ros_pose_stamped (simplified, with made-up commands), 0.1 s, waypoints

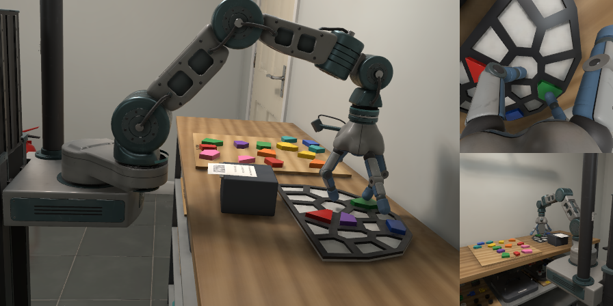R 620 -160 40, 1 0 -100, 99 10 1, 58, tips 0 -38 158, 124 0 138, 0 38 157, -124 0 138. Base. Camera 187 -1038 359, 17 95 -26, 98 -15 9
pose: {position: {x: 0.6202, y: -0.1602, z: 0.0395}, orientation: {x: 0.671, y: 0.742, z: 0.002, w: 0.002}}
gripper: {position: 0.0577}
thumb: {thumb_x: 0.0000, thumb_y: -0.0384, thumb_z: 0.1575}
index: {index_x: 0.1238, index_y: 0.0000, index_z: 0.1383}
middle: {middle_x: 0.0000, middle_y: 0.0383, middle_z: 0.1573}
ring: {ring_x: -0.1240, ring_y: 0.0000, ring_z: 0.1382}
base: {forward: 0.0000, left: 0.0000, turn_left: 0.000}

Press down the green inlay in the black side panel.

pose: {position: {x: 0.6227, y: -0.1513, z: 0.0576}, orientation: {x: 0.674, y: 0.738, z: 0.002, w: -0.002}}
gripper: {position: 0.0528}
thumb: {thumb_x: 0.0000, thumb_y: -0.0358, thumb_z: 0.1565}
index: {index_x: 0.1218, index_y: 0.0000, index_z: 0.1403}
middle: {middle_x: 0.0000, middle_y: 0.0353, middle_z: 0.1560}
ring: {ring_x: -0.1220, ring_y: 0.0000, ring_z: 0.1402}
base: {forward: 0.0003, left: 0.0000, turn_left: -0.001}
